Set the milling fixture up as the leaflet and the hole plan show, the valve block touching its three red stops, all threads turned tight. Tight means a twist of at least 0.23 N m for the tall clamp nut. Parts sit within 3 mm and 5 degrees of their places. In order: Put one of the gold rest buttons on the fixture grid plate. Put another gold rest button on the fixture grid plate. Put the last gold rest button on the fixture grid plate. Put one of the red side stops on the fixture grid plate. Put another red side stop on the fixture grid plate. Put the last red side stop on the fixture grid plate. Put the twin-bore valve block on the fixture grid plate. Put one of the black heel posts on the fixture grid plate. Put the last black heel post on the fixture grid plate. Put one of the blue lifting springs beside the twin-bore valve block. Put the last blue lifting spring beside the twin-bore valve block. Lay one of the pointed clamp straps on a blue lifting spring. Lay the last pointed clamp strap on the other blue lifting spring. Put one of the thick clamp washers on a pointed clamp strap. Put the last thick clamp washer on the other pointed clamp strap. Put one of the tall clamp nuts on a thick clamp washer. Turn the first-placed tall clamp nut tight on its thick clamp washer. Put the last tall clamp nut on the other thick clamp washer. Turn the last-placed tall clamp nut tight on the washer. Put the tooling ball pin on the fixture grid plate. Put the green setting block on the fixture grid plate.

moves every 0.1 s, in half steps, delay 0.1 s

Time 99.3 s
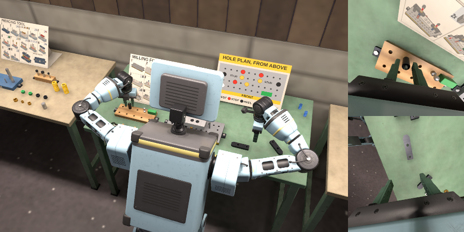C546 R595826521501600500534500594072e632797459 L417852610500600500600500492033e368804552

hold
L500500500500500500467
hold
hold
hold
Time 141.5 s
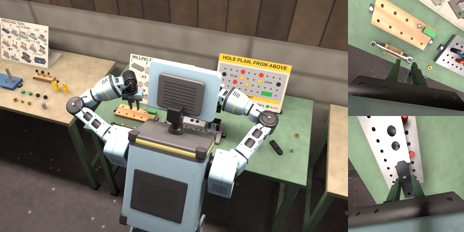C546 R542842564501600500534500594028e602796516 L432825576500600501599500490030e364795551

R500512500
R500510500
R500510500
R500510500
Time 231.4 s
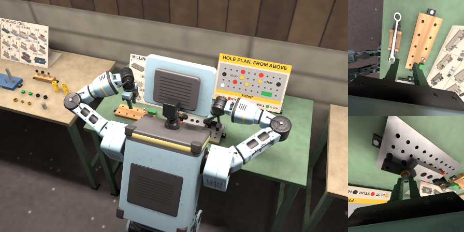C546 R539840566484590541408501462016e614792503 L428825583500600500534500594036e359795558

R501500498471500489500
R499500497471500489500
R499500497471500489500
R500502500471500489500
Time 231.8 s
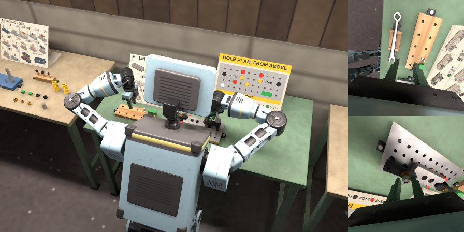C546 R539840565491597523408501462027e609789510 L428825583500600500534500594036e359795558

R500502500471500489500e465482537
R500502500474500488500
R500500500485500493500
R500502500495500497500
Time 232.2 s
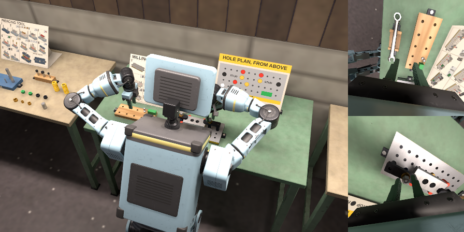C546 R539841565499600503408500462027e602786517 L428825583500600500534500594036e359794558

hold
hold
R500500500500546500473
R500500500500592500500e500488496
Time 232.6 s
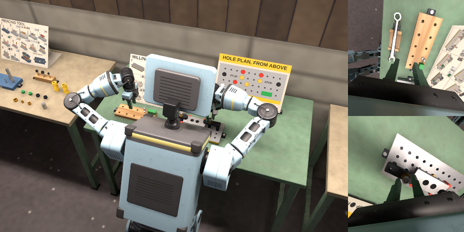C546 R539841565501600500408501462027e601786518 L428825583500600500534500594036e359794558

R502500501500610500500
R502500501500612500500e498484496
R500500500500612500500
R500500500500614500500e494482498
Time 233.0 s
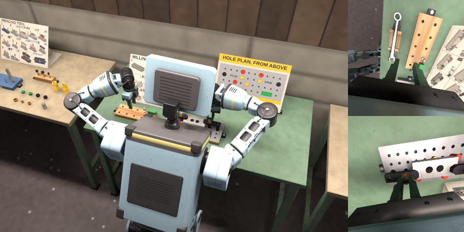C546 R539841565501600500406501534016e600783518 L428825583500600500534500594036e359795558

R500500500500614500500
R500500500500612500500e495480497
R499500502500612500500
R499500502500612500500e496480495
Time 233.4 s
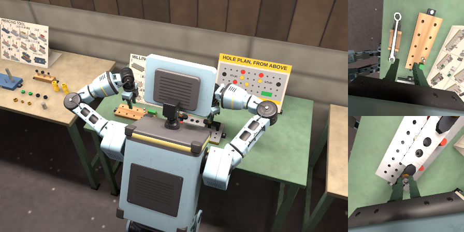C546 R539841565501600500463500593016e600779517 L428825583500600500534500594036e359795558

R499500502499612502500
R499500502500612500500e492480497
R499500502500612500500
R499500502500612500500e490476496
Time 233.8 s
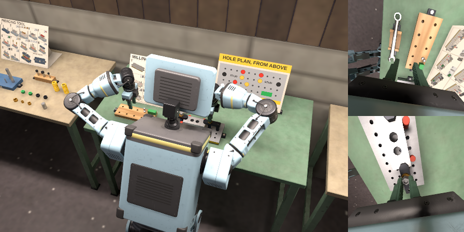C546 R539841565501600500543500590016e598776516 L428825583500600500534500594036e359795558

R499500502500612500500
R499500502500612500500e490478496
R499500502500612500500
R499500502500612500500e489474495
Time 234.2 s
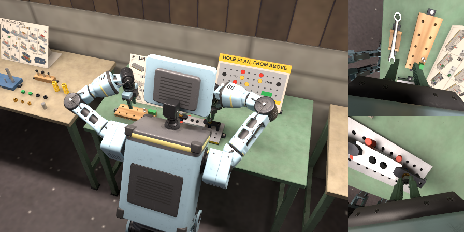C546 R539841565501600500596499528016e597771515 L428825583500600500534500594036e359795558

R501500503500614500500
R501500503500612500500e485470493
R501500503500612500500
R501500503500612500500
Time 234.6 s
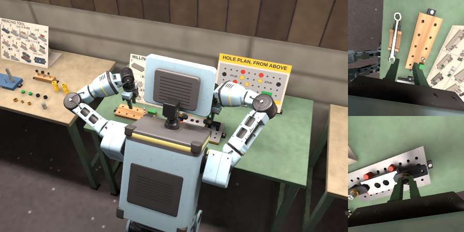C546 R539841565501600500585499448016e594765514 L428825583500600500534500594036e359795558

R501500503500612500500e483470494
R501500503500606500500
R501500503500566500500
R501500503500524500500
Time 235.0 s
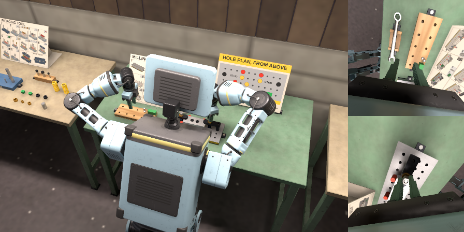C546 R539841565501600500521500402016e590760513 L428825583500600500534500594036e359794558

hold
hold
R499500502500452500511e529542507
R501500503500406500500e540564511
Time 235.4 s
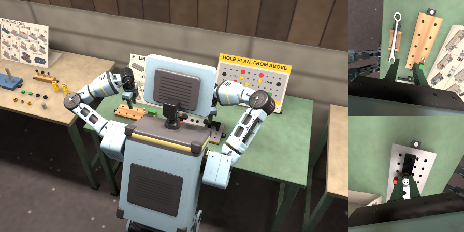C546 R539841565501600500510500401016e590759513 L428825583500600500534500594036e359794558

R503500502500388500500
R500500500500386500500
R499500497500386500500e515526502
R500500500500386500500
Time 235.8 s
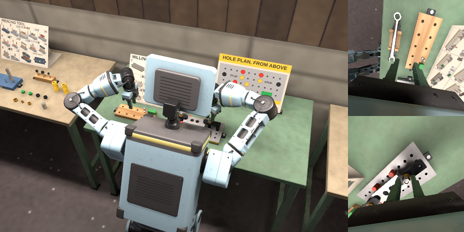C546 R539841565501600500575499434027e596770515 L428825583500600500534500594036e359795558

R500500500500388500500e510522504
R500502500500388500500
R500500500500386500500e505516503
R500500500500386500500
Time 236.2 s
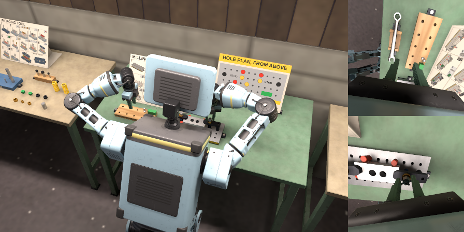C546 R539841565501600500599499512027e598775516 L428825583500600500534500594036e359795558

R500500500502388501500e506516502
R500502500500388500500
R500500500501388498500
R500500500500386500500e502514504
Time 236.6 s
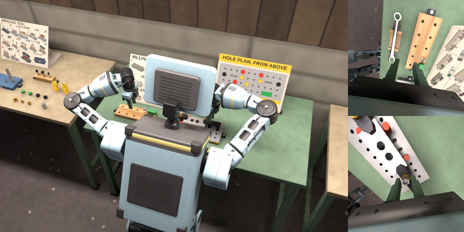C546 R539841565501600500558500582027e599779517 L428825583500600500534500594036e359795558

R500500500500386500500
R500500500500388500500
R500502500500388500500e503514502
R500500500500386500500
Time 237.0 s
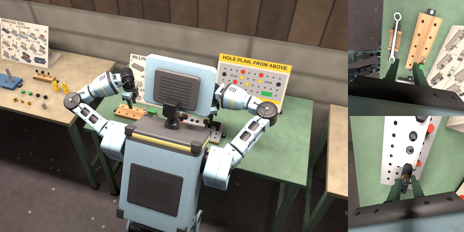C546 R539841565501600500478500597027e600783518 L428825583500600500534500594036e359795558

R500498500500386500500
R500500500500396500500e504512500
R500502500502434501500
R500500500502484501473
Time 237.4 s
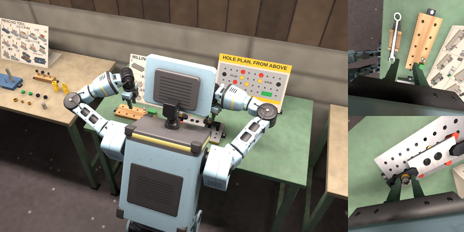C546 R539841565501600500414501550027e601786518 L428825583500600500534500594036e359795558

R500500500500542500500
R500500500500588500500e496488500
R500500500500610500500
R500500500500612500500e497486498
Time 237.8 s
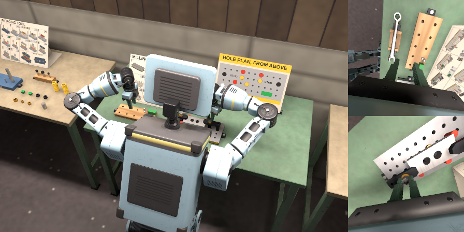C546 R539841565501600500427500568016e601785518 L428825583500600500534500594036e359795558

R500500500500614500500
R499500502500614500500e494480498
R499500502499614502500
R499500502500612500500e495480497
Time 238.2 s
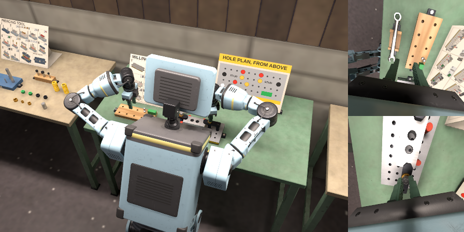C546 R539841565501600500502500600016e600782517 L428825583500600500534500594036e359795558

R499500502500612500500
R499500502500612500500e496480495
R499500502500614500500
R499500502500614500500e492480497
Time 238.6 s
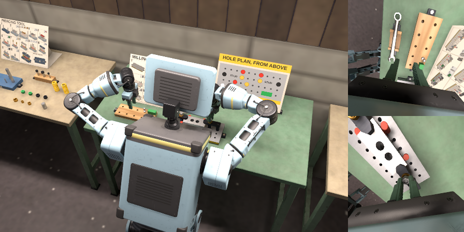C546 R539841565501600500582499558016e599777517 L428825583500600500534500594036e359795558

R499500502500614500500
R501500503500612500500e493478496
R501500503500612500500
R501500503500614500500e490476496
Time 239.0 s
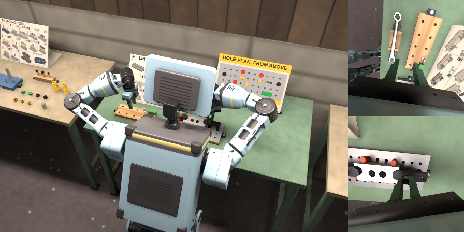C546 R539841565501600500599499488016e598774516 L428825583500600500534500594036e359795558

R501500503500614500500
R501500503500612500500e489476495
R501500503500614500500
R501500503500606500500e487474494
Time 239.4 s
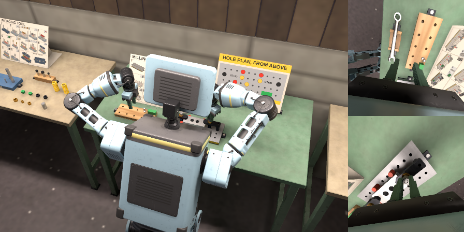C546 R539841565501600500558499418016e595769515 L428825583500600500534500594036e359795558

R501500503500566500500
R501500503500524500500
hold
hold
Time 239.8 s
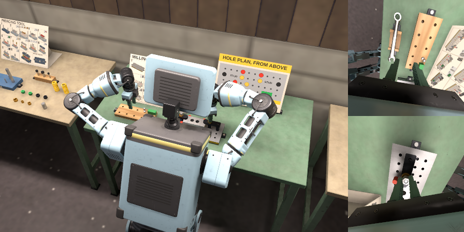C546 R539841565501600500511500401016e594765514 L428825583500600500534500594036e359795558

R502500501500452500511e517532506
R502500501502406501500
R502502501500388500500
R500500500500386500500e508524505
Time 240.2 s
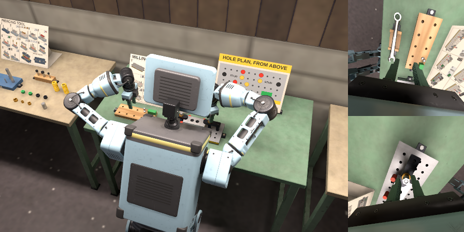C546 R539841565500600500542500409027e596770515 L428825583500600500534500594036e359794558

R500500500500388500500
R500500500500388500500e504518505
R500500500500388500500
R500500500500386500500
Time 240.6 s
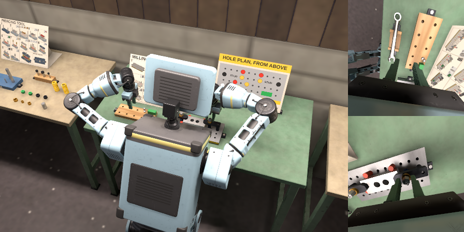C546 R539841565501600500596499471027e598776516 L428825583500600500534500594036e359795558

R500502500500388500500e505516503
R500500500500388500500
R500500500502388501500
R500500500500388500500e502516504
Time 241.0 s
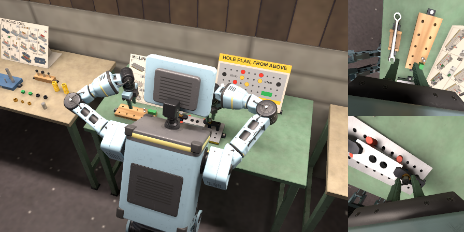C546 R539841565501600500586500552027e599780517 L428825583500600500534500594036e359794558

R500500500501386498500
R500500500501386498500e503514502
R500500500500386500500
R500500500500388500500e504512500
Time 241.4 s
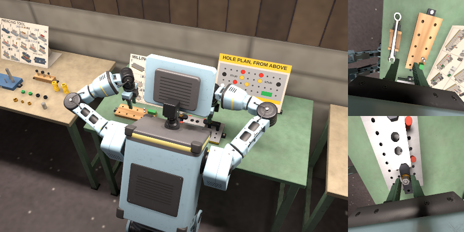C546 R539841565501600500519500598027e600783518 L428825583500600500534500594036e359795558

R500500500500388500500
R500500500500386500500e501510503
R500502500500386500500
R500500500500396500500
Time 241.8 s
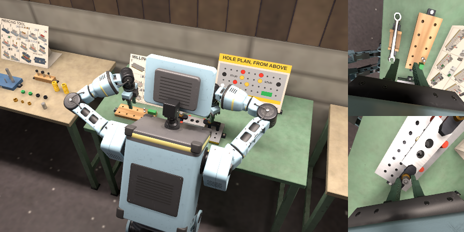C546 R539841565501600500440500580027e601786518 L428825583500600500534500594036e359795558

R500500500500434500500
R500500500500484500473
R500502500500544500500e499488497
R500500500500588500500
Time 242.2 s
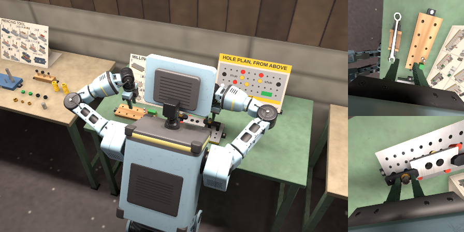C546 R539841565501600500409501543021e601789519 L428825583500600500534500594036e359795558

R500500500500608500500
R500500500500614500500e498482496
R500500500500614500500
R499500502500614500500
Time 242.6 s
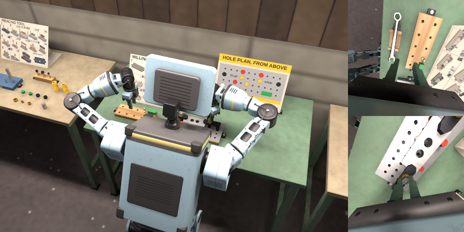C546 R539841565501600500461500592016e601785518 L428825583500600500534500594036e359795558

R499500502500612500500e497484498
R499500502500612500500
R499500502500612500500
R499500502500612500500e494482498
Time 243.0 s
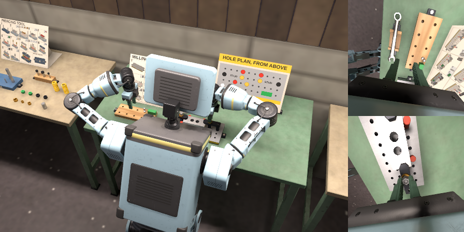C546 R539842565501600500543500590016e600782518 L428825583500600500534500594036e359795558

R499500502500612500500
R499500502500612500500e496480495
R499500502500614500500
R501500503500614500500e495482497
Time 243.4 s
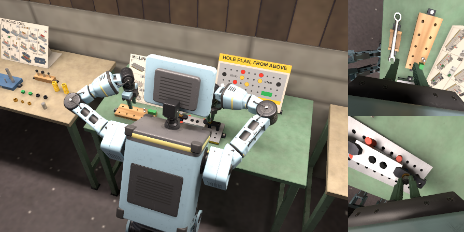C546 R539842565501600500595499530016e599779517 L428825583500600500534500594036e359795558

R501500503500614500500
R501500503500612500500e493478496
R501500503500612500500
R501500503500614500500e492476495
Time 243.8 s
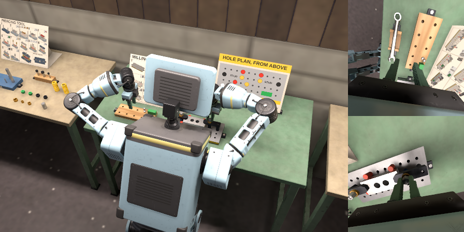C546 R539842565501600500586499449016e598775516 L428825583500600500534500594036e359795558

R501500503500614500500
R501500503500604500500e489474495
R501500503500566500500
hold
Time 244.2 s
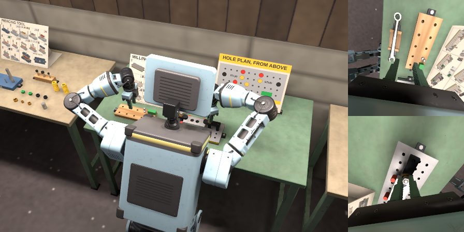C546 R539842565501600500522500402016e596770515 L428825583500600500534500594036e359795558

R502500501500504500500
hold
R502500501500492500511
R501500503500452500500
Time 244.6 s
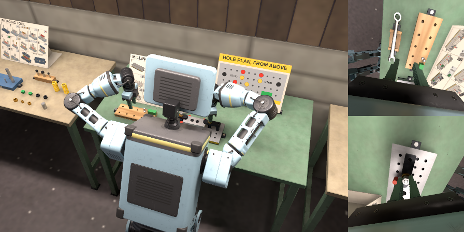C546 R539842565501600500510500401016e595769515 L428825583500600500534500594036e359795558

R500500500500410500500
R500500500500392500500e510522504
R500500500500388500500
R500500500500388500500e508518503
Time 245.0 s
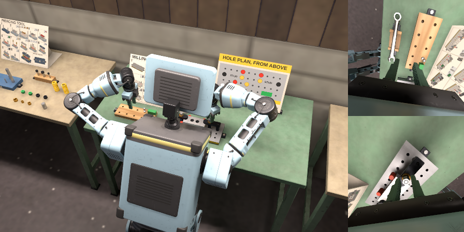C546 R539842565501600500560500420027e597773516 L428825583500600500534500594036e359795558

R500500500500386500500
R500500500500388500500e505516503
R500502500500386500500
R500500500500386500500
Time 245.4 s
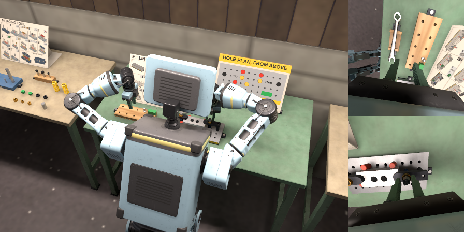C546 R539842565501600500600499491027e599777517 L428825583500600500534500594036e359795558

R500500500500388500500e505518503
R500500500500388500500
R500500500500388500500e503512502
R500500500500386500500
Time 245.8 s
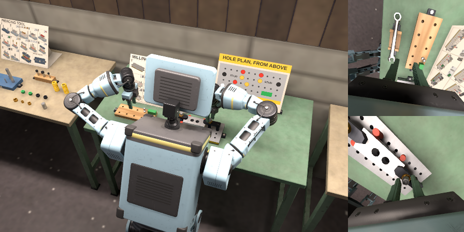C546 R539842565500600500573500568027e600781517 L428825583500600500534500594036e359795558

R500500500501386498500
R500502500500386500500e504512500
R500500500500388500500
R500500500500388500500
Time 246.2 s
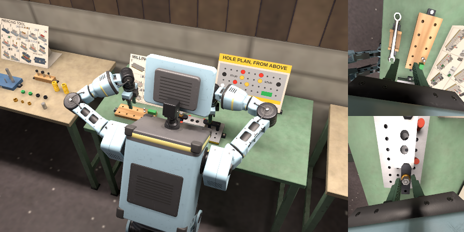C546 R539842565501600500498500600027e600784518 L428825583500600500534500594036e359795558

R500500500500388500500e503516502
R500500500502388501500
R500500500500396500500e501512503
R500500500500434500500
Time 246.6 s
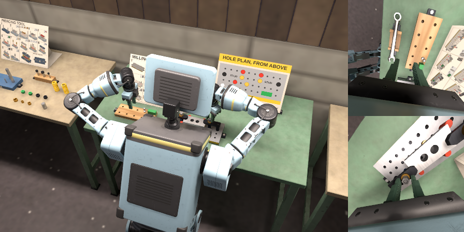C546 R539842565501600500425500566027e601788519 L428825583500600500534500594036e359795558

R500500500500482500473
R500500500500542500500e498492499
R500500500500588500500
R500500500500610500500e500486496
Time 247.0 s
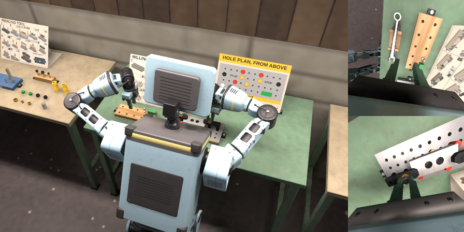C546 R539842565501600500415501553016e601788519 L428825583500600500534500594036e359795558

R500500500500612500500
R500500500500612500500e498482496
R499500502500614500500
R499500502500614500500
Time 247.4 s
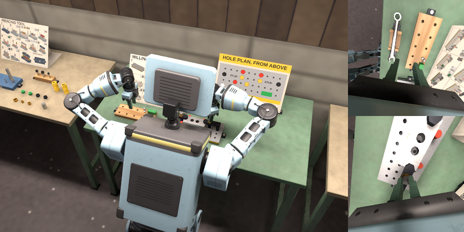C546 R539842565501600500481500598016e601785518 L428825583500600500534500594036e359795558

R499500502500612500500e497484498
R499500502500612500500
R499500502500614500500e495480497
R499500502500614500500
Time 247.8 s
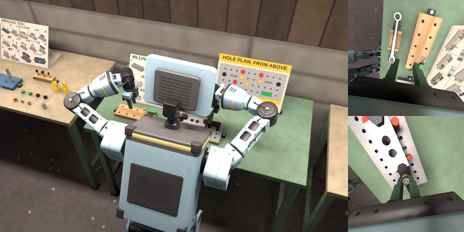C546 R539842565501600500560499580016e600782517 L428825583500600500534500594036e359794558

R499500502500612500500e494482498
R499500502500612500500
R501500503500614500500e492480497
R501500503500614500500
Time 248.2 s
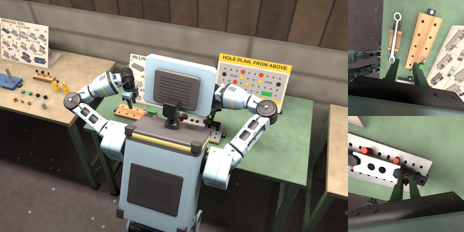C546 R539842565501600500600499509016e599778517 L428825583500600500534500594036e359794558

R501500503500612500500e492480497
R501500503500612500500
R501502503500614500500e490476496
R501502503500614500500
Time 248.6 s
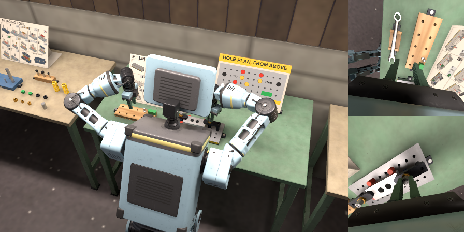C546 R539842565501600500574499432016e598774516 L428825583500600500534500594036e359795558

R501502503500604500500
R501500503500566500500e495486497
R502500501500526500500
hold
